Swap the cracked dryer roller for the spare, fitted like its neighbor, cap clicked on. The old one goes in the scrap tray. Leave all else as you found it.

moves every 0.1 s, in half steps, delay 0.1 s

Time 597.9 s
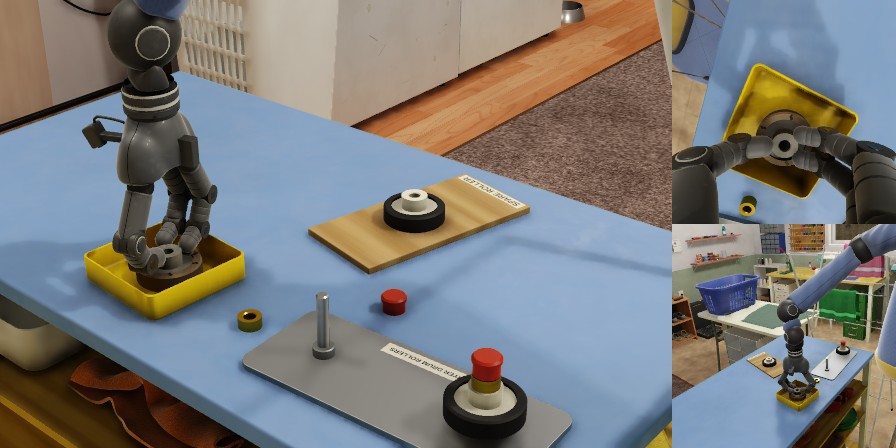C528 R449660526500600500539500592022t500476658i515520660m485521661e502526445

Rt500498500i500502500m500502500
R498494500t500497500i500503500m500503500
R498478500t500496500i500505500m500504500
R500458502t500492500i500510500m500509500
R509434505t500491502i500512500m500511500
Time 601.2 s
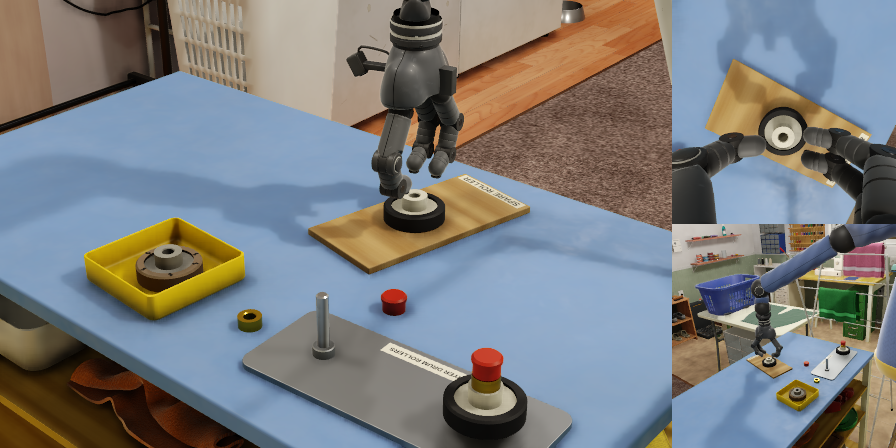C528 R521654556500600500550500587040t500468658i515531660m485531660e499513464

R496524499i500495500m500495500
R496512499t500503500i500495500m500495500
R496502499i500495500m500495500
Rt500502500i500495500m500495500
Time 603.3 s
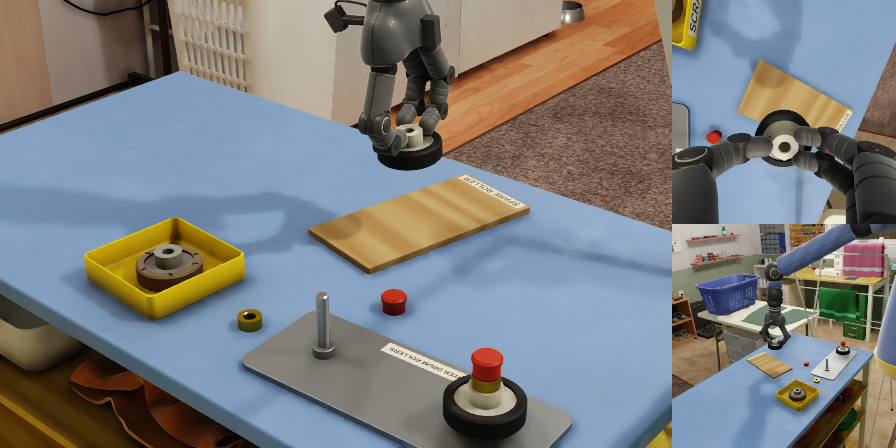C528 R518633544512599510551485585021t500476658i515520660m485520660e509500442

R465484393524506473500e517502351
R466486391526506473500e507506350
R464492390516506482500e501506369
R465496393504504497500e495500395
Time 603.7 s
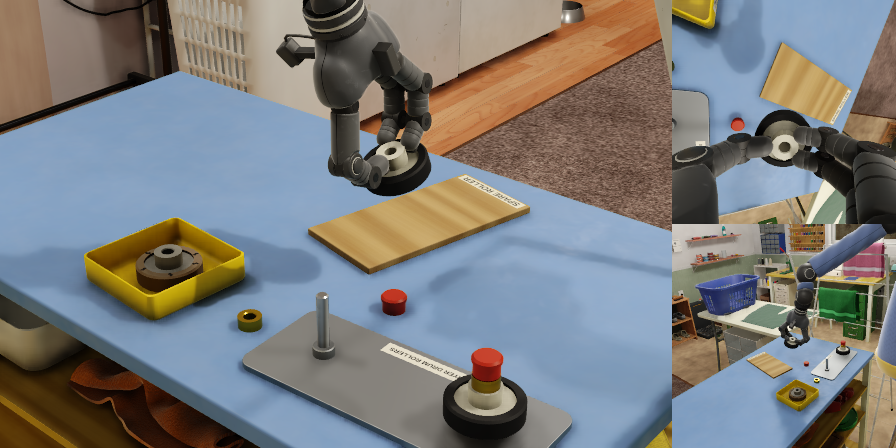C528 R512630521532592525549462578021t500476658i515520660m485520660e514499411

R471502395492504513500e494492419
R475508398483506524500e495488441
R475512398478506531500e496486453
R475514398476506533500e495490459
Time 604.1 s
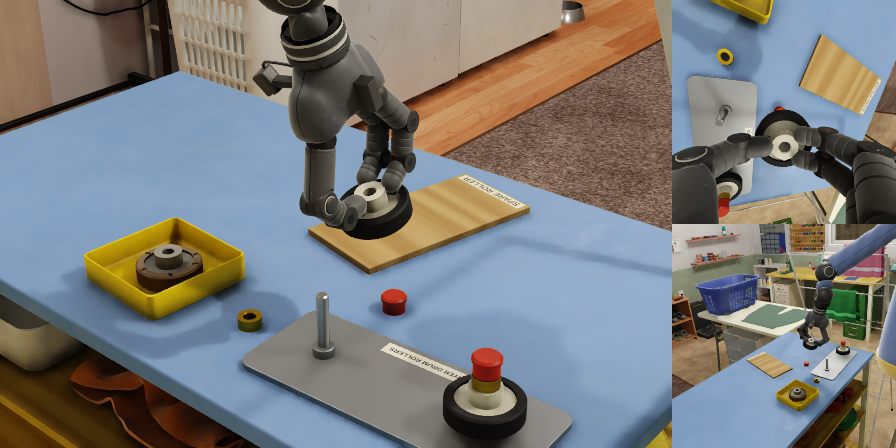C528 R506631499523595518555471578021t500476658i515520660m485520660e513497392

R478514406476504531500e496494469
R481512425478504529500e499494490
R485512446483504522500
R489516460
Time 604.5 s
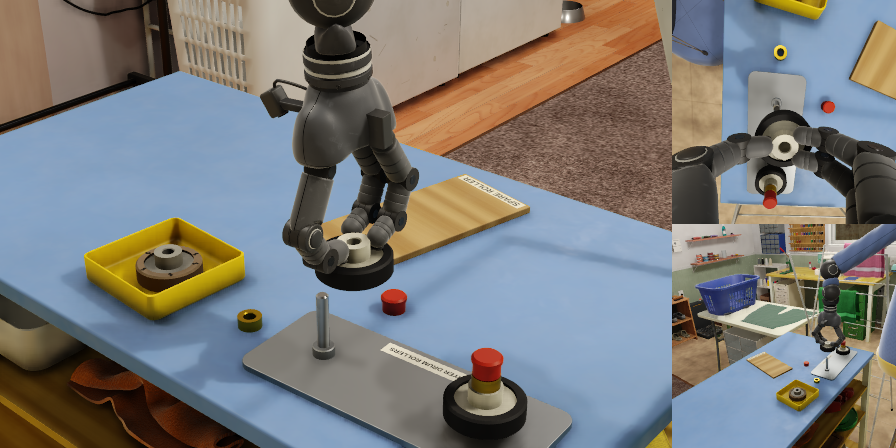C528 R501635481503600503561495579021t500476658i515520660m485520660e512495385

R491514475496500503500
R494506487498500502500
hold
hold
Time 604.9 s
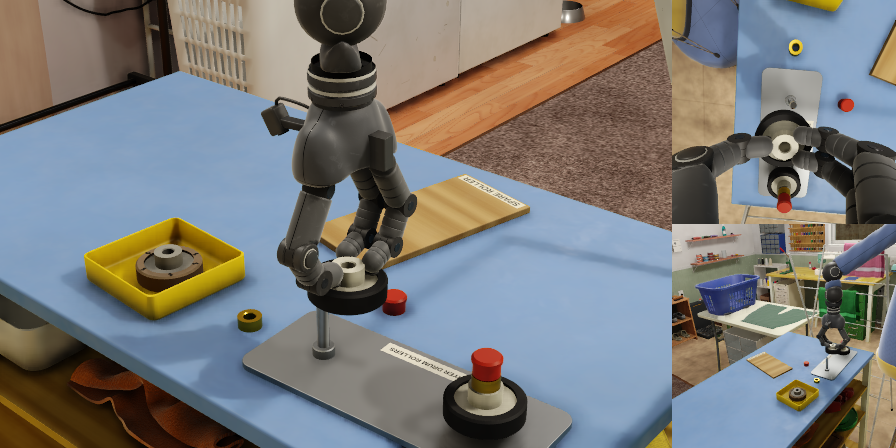C528 R500638476500600501562499579021t500476658i515520660m485520660e512496383

hold
R490502513
R481508526
R473514535
R471514537
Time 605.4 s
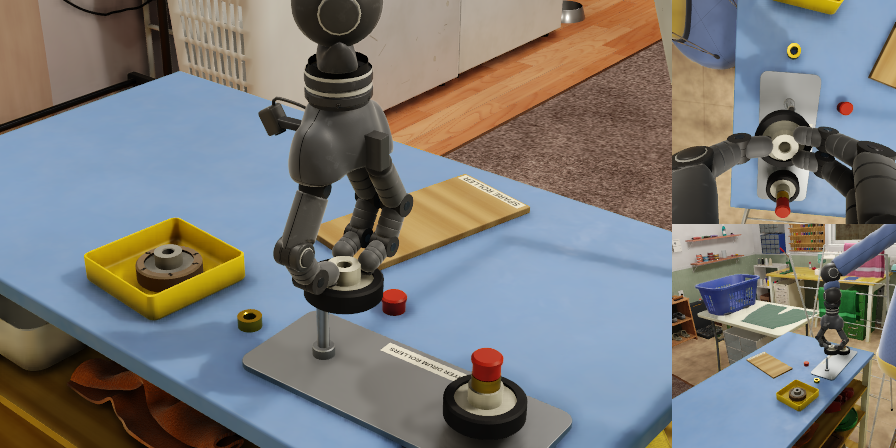C528 R498639478500600500562500579021t500476658i515520660m485520660e512497386

R478514529
R483512520
R491512509t500505499m500494497
R496510503e499506506
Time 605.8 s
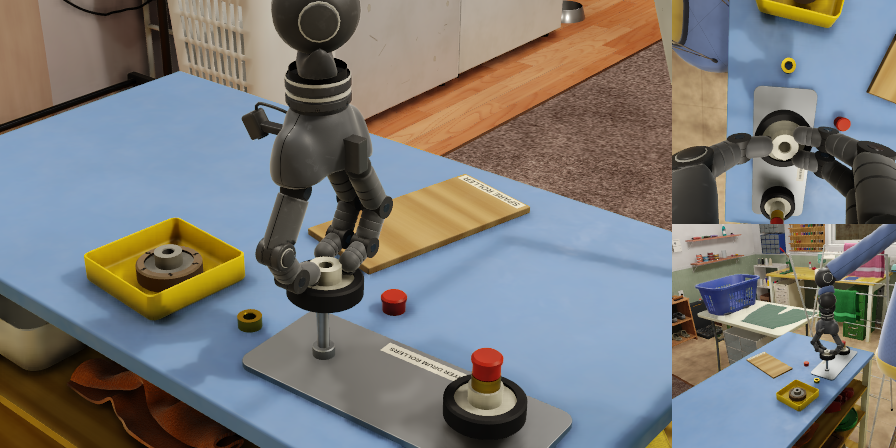C528 R494643484500600500562500579021t500476658i515520660m485520660e513501393

Re499500504
hold
R498498500
hold
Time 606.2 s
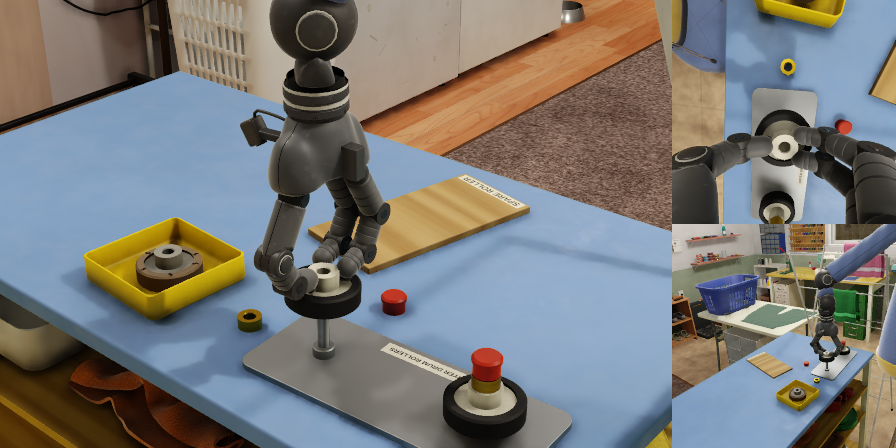C528 R494644485500600500562500579021t500476658i515520660m485520660e513501395

hold
hold
R498512500
R498528502
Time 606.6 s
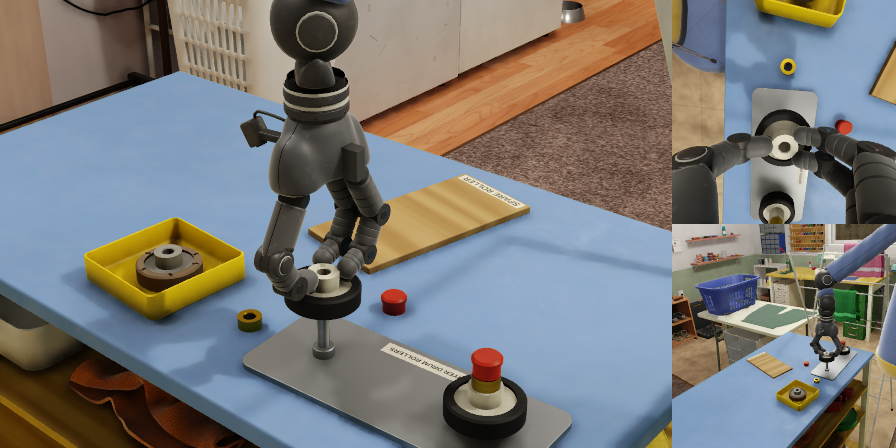C528 R494645485500600500562500579021t500476658i515520660m485520660e513501394

R498540502
R498542500
R498540500
R500536500e497520510
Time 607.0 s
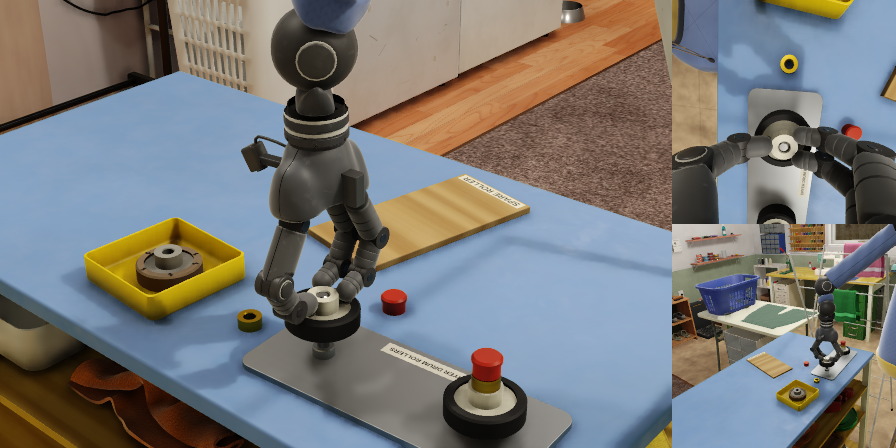C528 R494652485500600500562500579022t500476659i515519660m485520660e512506396

R500520502e499510508
hold
hold
hold
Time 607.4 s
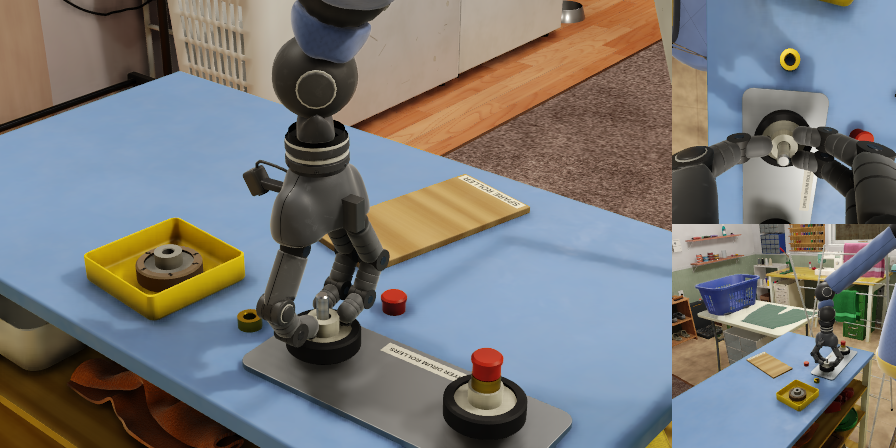C528 R494657485500600500562500579022t500475659i515519660m485520660e512509398

R500498500t500503499i500498499m500497498
R500500500t500500499i500499500m500499500
Rt500498500i500502500m500502500
R498496502t500497500i500503500m500503500
R498480502t500496500i500505500m500505500
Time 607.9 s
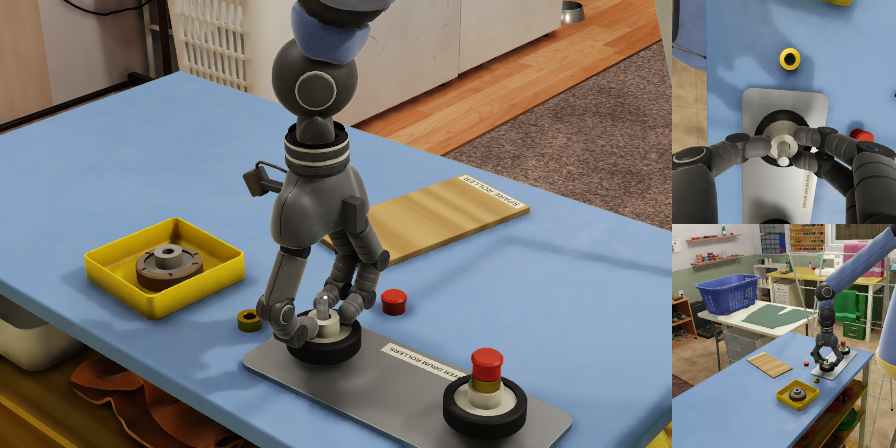C528 R494658485500600500562500579023t500474658i515519660m485520660e511509398

R498460502t500492500i500510500m500509500
R491436505t500494500i500509500m500509500
R478428511t500497500e506466499
R454446532m500503500e506478531
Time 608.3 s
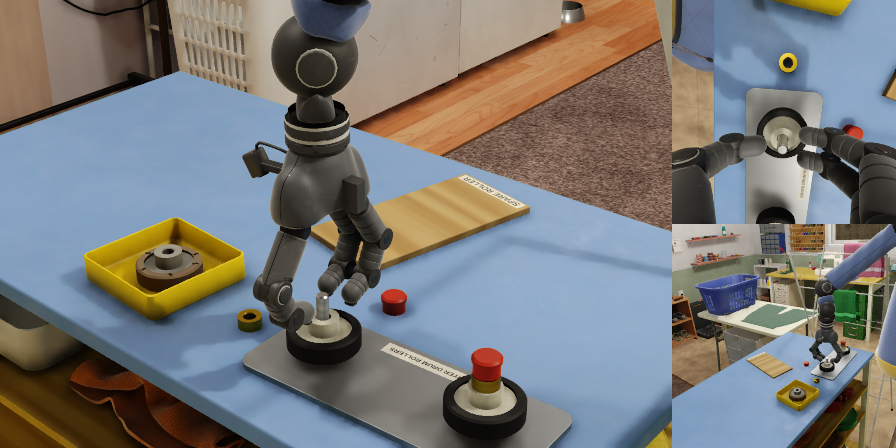C528 R494651485500600501562499579038t500467658i515528660m485528660e512505396

R430474556t500501500e504500563
R417502566
R421520563
R444548541
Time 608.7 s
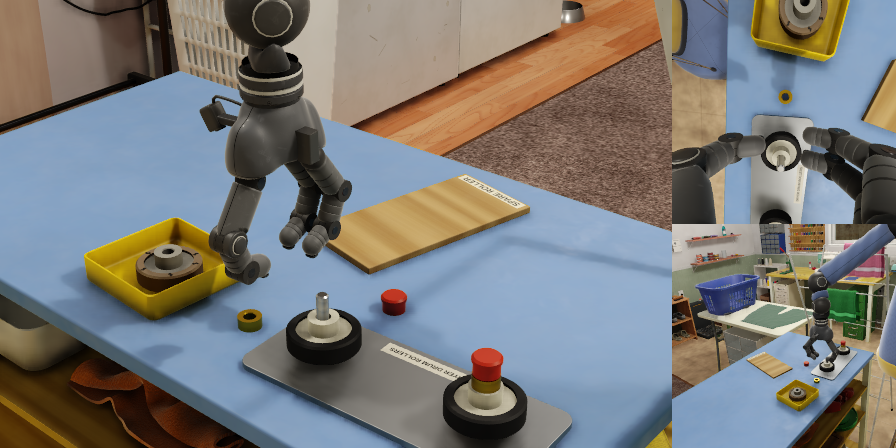C528 R481644495500600501562499579041t500467658i515531660m485531660e513504407

R471568519e489544537
R489564505500500500500
R496546501
R498522500
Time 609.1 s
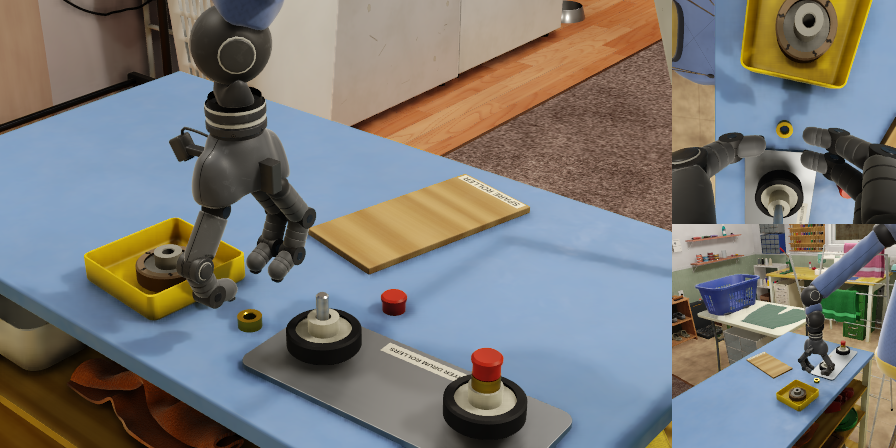C528 R474657501500600500562500579041t500468658i515531660m485531660e511513417

hold
hold
R498498500
hold
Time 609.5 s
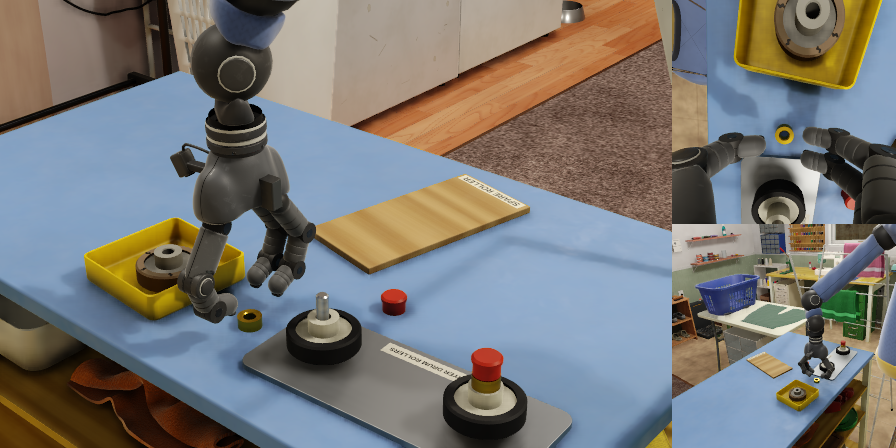C528 R474660501500600500562500579041t500468658i515531660m485531660e510515417

hold
hold
hold
R498498500
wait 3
R498510500t500506500i500495500m500495500
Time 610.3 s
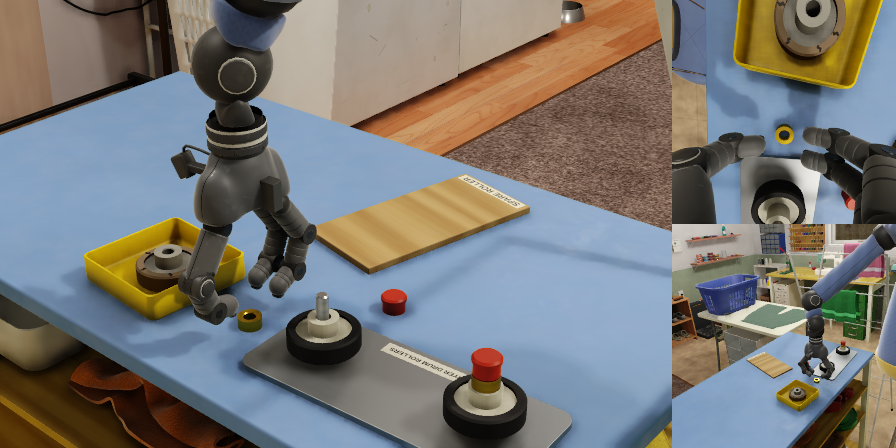C528 R474660501500600500562500579041t500468658i515531660m485531660e510515417

R496522499
R494530499
R494528499t500503500i500495500m500495500
R496518499i500495500m500495500
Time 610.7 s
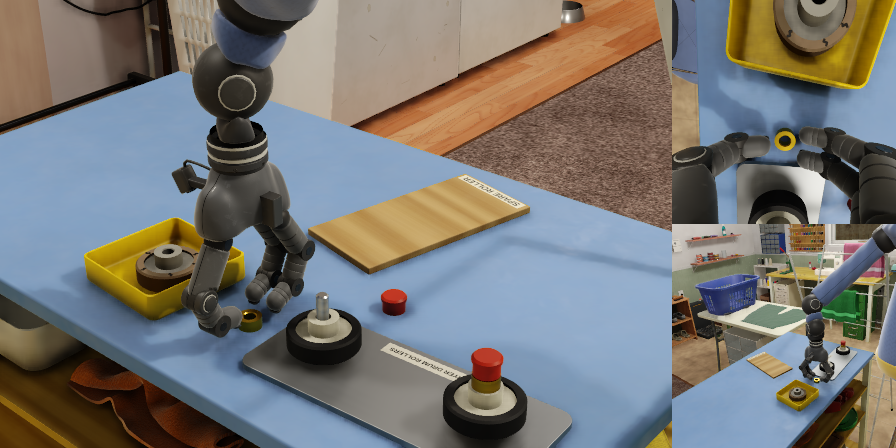C528 R474665501500600500562500579031t500473658i515526660m485526660e509518418

Rt500502500m500495500
Rt500503500i500495500m500495500
Rt500503500i500496500m500495500
Rt500504500i500496500m500495500
